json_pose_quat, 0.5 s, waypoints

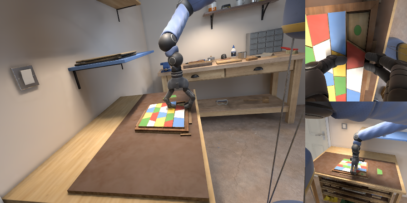R 522 -401 41, 1 0 -100, -95 31 -1, 44, tips 0 -35 159, 15 32 160, -15 32 160. Base. Camera 718 419 388, -6 -94 -32, -98 11 -16
{"arm": {"position": [0.522, -0.401, 0.041], "rotation": [0.003, -0.586, 0.810, -0.004], "gripper": 0.044, "thumb": [0.000, -0.035, 0.159], "index": [0.015, 0.032, 0.160], "middle": [-0.015, 0.032, 0.160]}, "base": [0.000, 0.000, 0.000]}

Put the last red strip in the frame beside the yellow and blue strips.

{"arm": {"position": [0.521, -0.401, 0.047], "rotation": [0.001, -0.585, 0.811, -0.001], "gripper": 0.049, "thumb": [0.000, -0.038, 0.162]}}
